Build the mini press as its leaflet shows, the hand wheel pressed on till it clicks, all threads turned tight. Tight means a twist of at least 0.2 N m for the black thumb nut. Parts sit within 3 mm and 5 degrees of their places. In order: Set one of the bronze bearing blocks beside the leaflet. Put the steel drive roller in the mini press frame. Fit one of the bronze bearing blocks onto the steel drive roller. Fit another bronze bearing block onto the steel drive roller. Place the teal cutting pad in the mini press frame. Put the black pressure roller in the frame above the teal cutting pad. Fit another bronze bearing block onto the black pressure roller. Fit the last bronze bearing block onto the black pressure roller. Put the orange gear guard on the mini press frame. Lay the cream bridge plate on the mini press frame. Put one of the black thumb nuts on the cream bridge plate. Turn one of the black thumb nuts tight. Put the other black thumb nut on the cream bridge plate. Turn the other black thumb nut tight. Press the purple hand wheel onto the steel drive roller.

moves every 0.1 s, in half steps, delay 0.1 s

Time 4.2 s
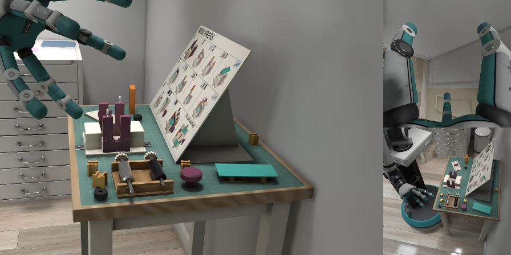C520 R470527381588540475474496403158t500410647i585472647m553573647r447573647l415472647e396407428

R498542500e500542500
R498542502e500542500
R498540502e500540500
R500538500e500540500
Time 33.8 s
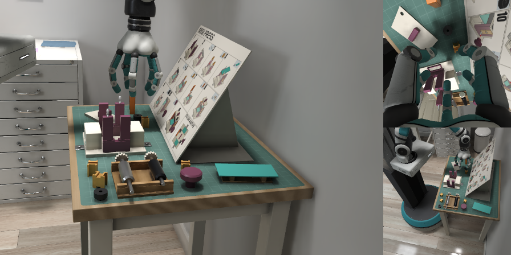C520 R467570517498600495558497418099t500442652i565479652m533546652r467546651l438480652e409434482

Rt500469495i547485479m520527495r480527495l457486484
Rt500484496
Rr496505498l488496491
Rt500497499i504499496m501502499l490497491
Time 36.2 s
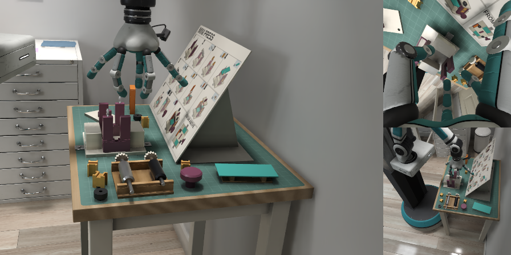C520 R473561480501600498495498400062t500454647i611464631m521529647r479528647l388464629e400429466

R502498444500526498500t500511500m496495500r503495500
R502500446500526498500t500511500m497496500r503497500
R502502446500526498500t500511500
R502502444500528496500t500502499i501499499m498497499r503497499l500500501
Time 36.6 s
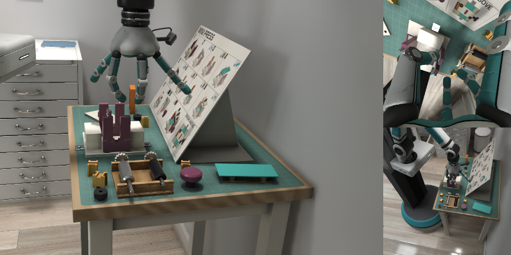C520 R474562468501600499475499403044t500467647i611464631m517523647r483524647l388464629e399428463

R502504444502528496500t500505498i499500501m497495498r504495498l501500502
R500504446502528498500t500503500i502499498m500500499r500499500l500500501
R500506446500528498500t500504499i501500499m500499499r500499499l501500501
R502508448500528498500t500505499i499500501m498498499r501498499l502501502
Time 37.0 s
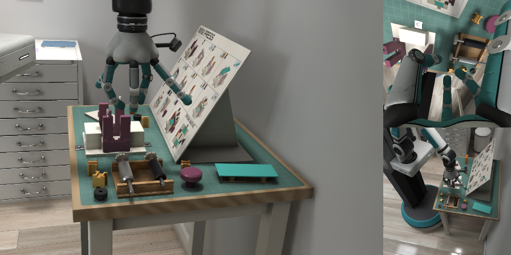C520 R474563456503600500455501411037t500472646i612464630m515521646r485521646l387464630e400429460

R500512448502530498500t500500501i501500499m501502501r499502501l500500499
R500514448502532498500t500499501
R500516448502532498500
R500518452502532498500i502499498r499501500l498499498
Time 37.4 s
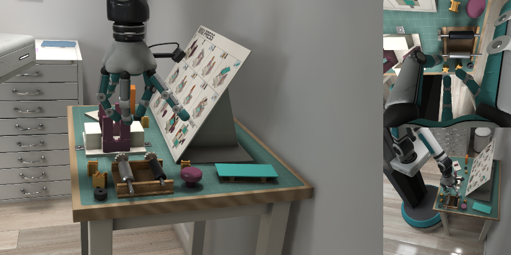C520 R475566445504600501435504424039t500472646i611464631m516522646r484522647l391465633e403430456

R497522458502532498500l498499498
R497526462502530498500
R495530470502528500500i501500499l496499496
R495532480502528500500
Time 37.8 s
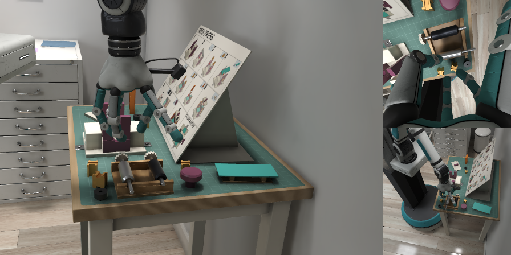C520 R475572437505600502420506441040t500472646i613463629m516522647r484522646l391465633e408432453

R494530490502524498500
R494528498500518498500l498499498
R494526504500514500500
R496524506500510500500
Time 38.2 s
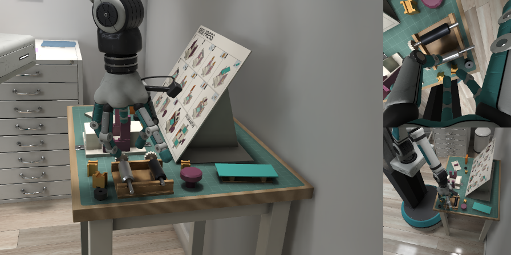C520 R474579436506600502412506454040t500472646i613463629m516522647r484522646l391465633e413434451

R496520504l496499496
R496516502500502498500
R498508500
R498502500
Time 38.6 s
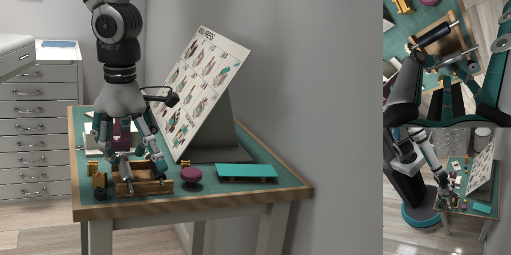C520 R474583437507600502410507456040t500472646i613463629m516522647r484522646l391465633e415435450

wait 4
R498500500
hold
hold
hold
R498512500500498500500
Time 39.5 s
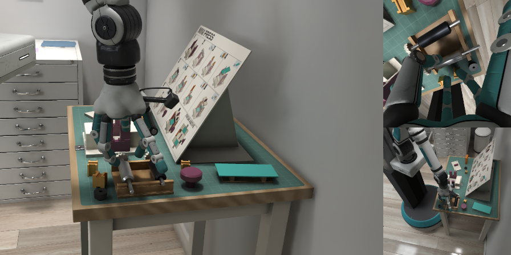C520 R474583437507600502410507456040t500472646i613463629m516522647r484522646l391465633e416435450

R500526502
R500532502500498500500
R498532500
R498528500
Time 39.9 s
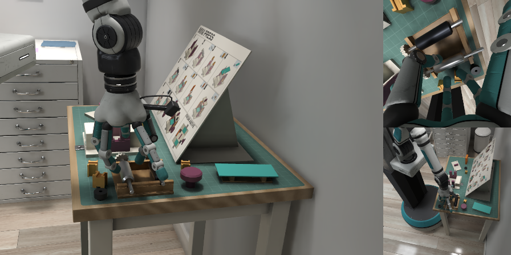C520 R474588438506600502411506455040t500472646i613463629m516522647r484522646l391465633e421438449

R498520500
R498510498
hold
hold
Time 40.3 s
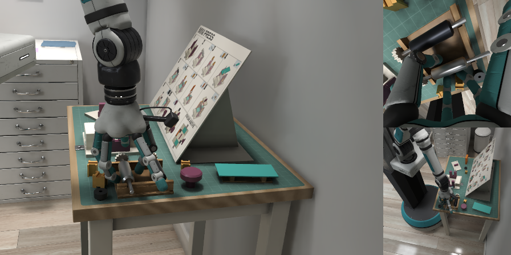C520 R474592437506600502411507455040t500472646i613463629m516522647r484522646l391465633e424440448

R498498500
Rt500501500m499498500r501499500
Rt500504500m497496500r503496500
hold
Rt500504500m497496500r503496500
Rt500504500m497495500r503496500
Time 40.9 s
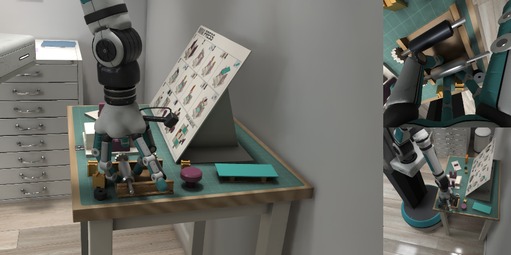C520 R474592437506600502411507455032t500475646i613463629m514520647r486519647l391465633e424440448

Rt500504500m500499500r503496500
Rt500504500r503496500
Rt500505500r503496500
Rt500499500r503496500
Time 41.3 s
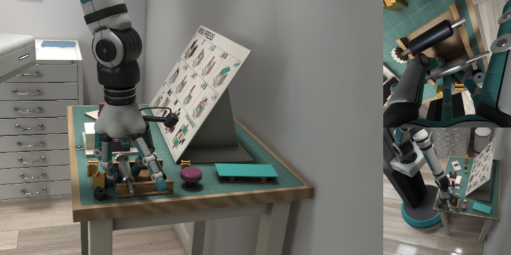C520 R474592437506600502411507455026t500479647i613463629m513519647r489516647l391465633e424440448

Rt500502498i499500501m498496498r501498498
Rt500505497i497501503m496493497r502496497l498499498
Rt500509496i494502505m495492496r504494496l502500502
Rt500509496i494502506r504494496l505501504
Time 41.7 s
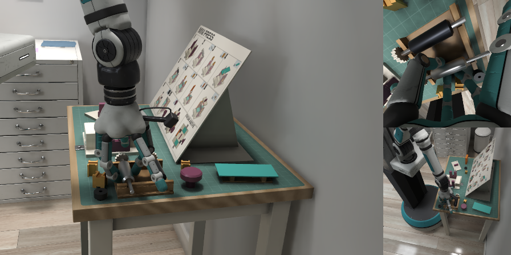C520 R474593437506600502411507455024t500480646i612464630m512518647r490515646l391465633e424440448

Ri494502505r504494496l506502505
Ri494502505l506502504
Ri494502505l505502504
Ri494502504m498493497r503494497l504501503
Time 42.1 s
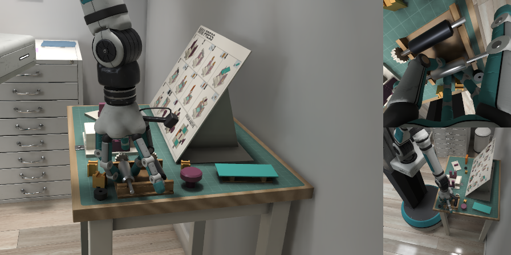C520 R474593437506600502411507455023t500480646i604466637m511518646r490514646l398467638e424440448

R498494500l505502503
R498474500l502501501
R500452498i495501503r503493497
R500430492i494502503l503501501
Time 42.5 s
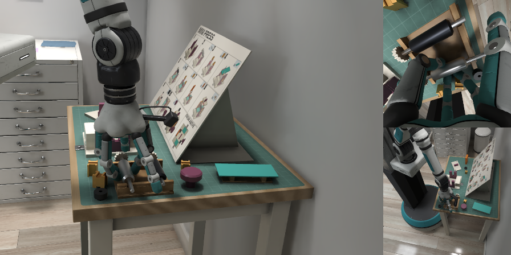C520 R474589437506600502411507455023t500480646i599468640m512517646r491515646l402468641e420438449

R500416492
R491412520i496501502r502493497l505502503
R480420553i496501502l506502503
R471440581
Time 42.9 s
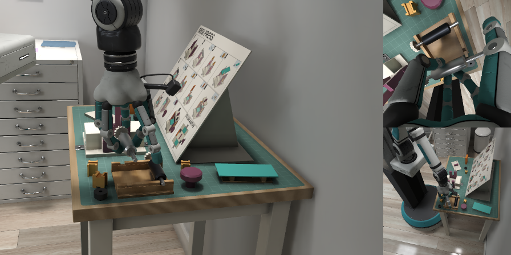C520 R473572440507600502411507455022t500480646i593470643m512517646r491514646l406470643e404430455

R469458595
R468472601
R468482601r501492497
R469490595
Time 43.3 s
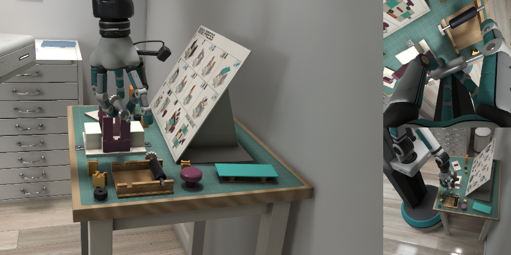C520 R466564460507600501411507455022t500480646i590470645m512517646r491514646l410471645e392427461

R469496587
R473498573
R480502559
R489510538
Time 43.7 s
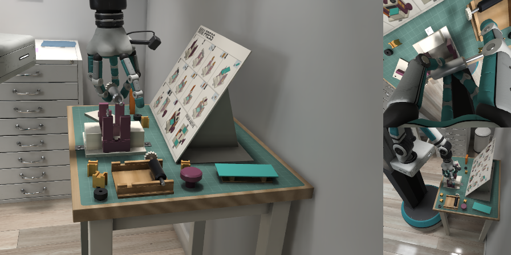C520 R460563478507600501411507455022t500480646i590471645m512517646r490514647l410471645e388426464

R493516518i499501500m499494498r501492496
R498512504
hold
R498498498502500500500
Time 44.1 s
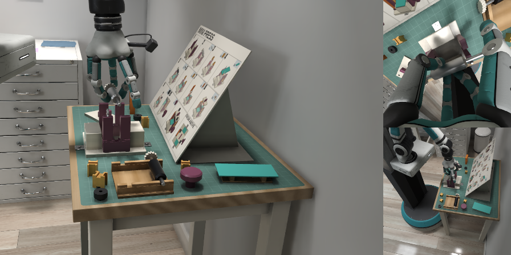C520 R459566482506600502411506455022t500480646i589471645m512517646r490514646l410471645e390427465

hold
hold
R500496498
hold
R500496496 B500501500
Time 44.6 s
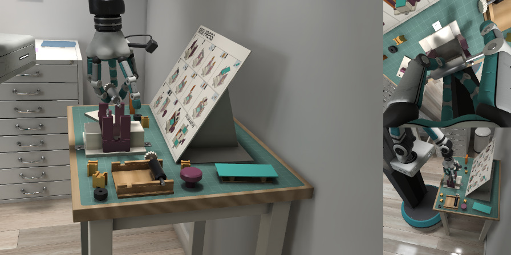C520 R459566482506600502411507455022t500480646i589471645m512517646r490514646l410471645e390427464

R500498490 B499503500
R503498484 B497507500
R505498480 B496510500
R505496478 B496511500
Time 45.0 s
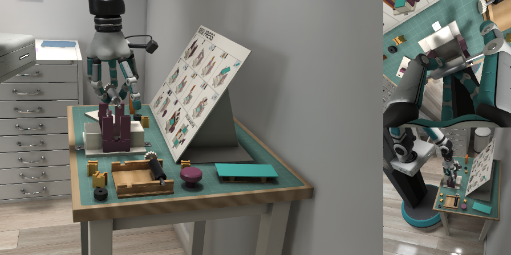C520 R459566482506600503411507455022t500480646i589471645m512517646r490514646l410471645e390427467

R505496476 B497511500
R505496478 B497510500
R503498484 B498507500
R500498490 B499503500
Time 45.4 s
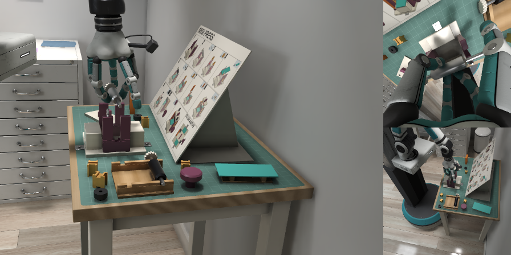C520 R459566482506600502411507455022t500480646i589471645m512517646r490514646l410471645e389427470

hold
hold
R498496500t500510495m500495498r500492496
hold
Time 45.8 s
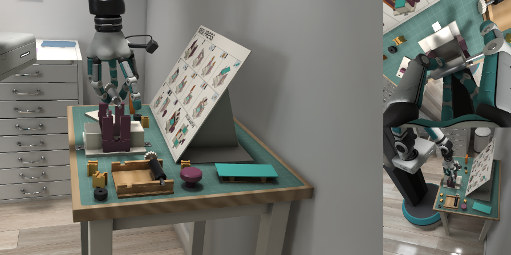C520 R459566482506600502411507455022t500480646i589471645m512517646r490514646l410471645e389427470

hold
hold
R498508498496502498500
R498522500494502498500
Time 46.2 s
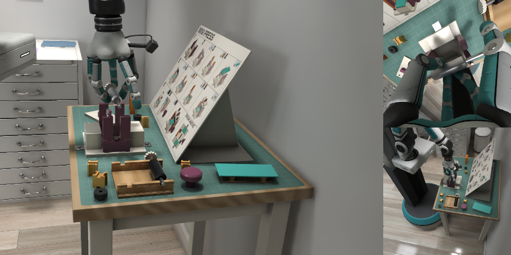C520 R459567482507600501411507455022t500480646i589471645m512517646r490514646l410471645e390427470

R498534502496502498500
R500540500
R498544498
R498544498
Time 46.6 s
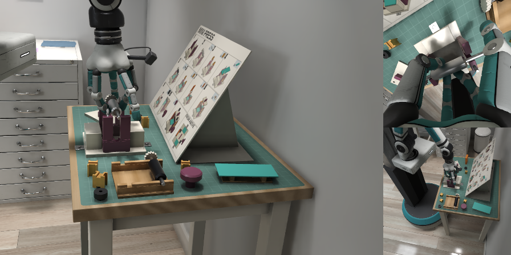C520 R459576482508600499410506456022t500480646i589471645m512517646r490514646l410471645e399429472

R498540498
R498532498
R498522498
R498514498
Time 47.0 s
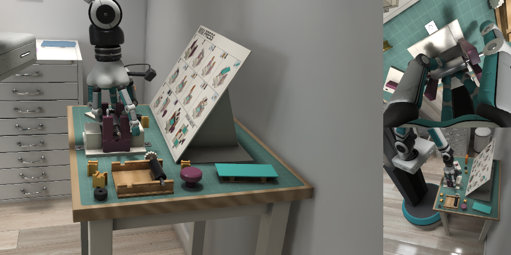C520 R459584482507600499410506456022t500480646i589471645m512517646r490514646l410471645e407432474

R498506498
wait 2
R498498498t500507496m500496499r500494498
Rt500503499m500499500r500498500
R498498498498500500500t500499500m500501500r500501500
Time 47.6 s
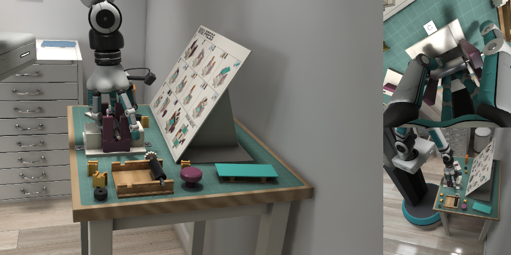C520 R459585482508600499410507456023t500480646i589471645m512517647r490514646l410471645e408432474

hold
Rt500500499m501501499r499501499
Rt500500499r499502500
R498498498t500499500i502499499r498503500l499500499
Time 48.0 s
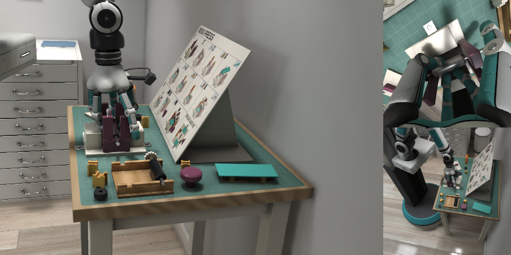C520 R459585482508600498410506456024t500479646i589471645m512518646r490514645l410471645e408432474

Rr498503501
Rm501500501r498503501
Rr498503501
hold
Rr498503502
Rr497503502
R498496498t500499500m500501500r497505502
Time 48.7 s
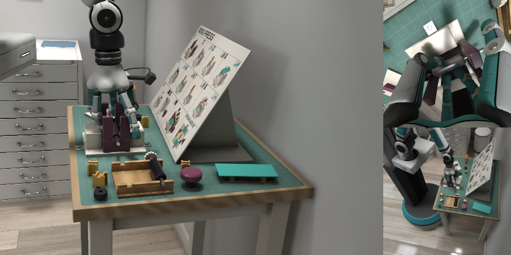C520 R459585482508600498410506456027t500478646i591471644m513518647r489515645l409471644e408432474

R498478498t500496500i506498497m502503500r494509502l494498497
R498456498i514495492r494510502l489496494
R498432498i516495490r497505500l484494490
R498418496500496500500i515495490r500500499l488496492
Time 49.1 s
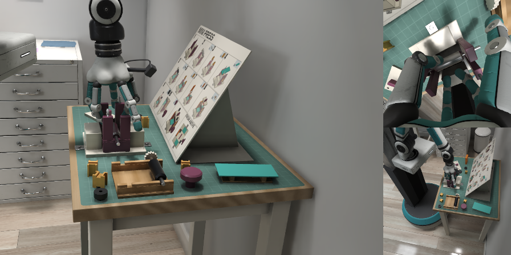C520 R459576482508600498410506456038t500474646i602467638m515521647r483524647l400467639e399429473

R499426478500482500500i510497492l490497492
R501442458498470500500r501498500l493498494
R502462444496466498500i503499497l494498495
R502476440496466498500i502499498
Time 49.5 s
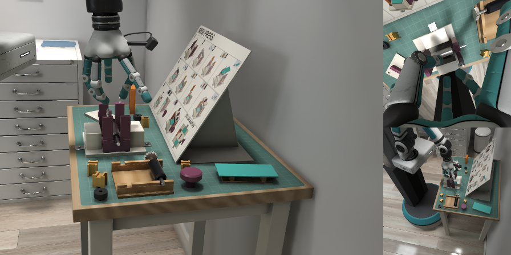C520 R460563475509600499420507440037t500474646i611464630m515521647r484522647l389464631e385426469

R502488436496468500500
R502494434496470500500
R502498432496470498500
R502500432496468498500
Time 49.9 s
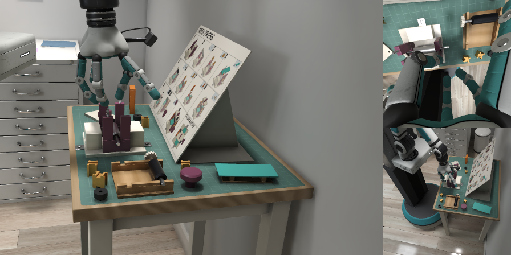C520 R461562461510599499437506423037t500474646i613463629m515521647r484522647l387463629e384426467

R502506434496468498500
R502512434496470498500
R502518434494470500500
R502522436494470500500
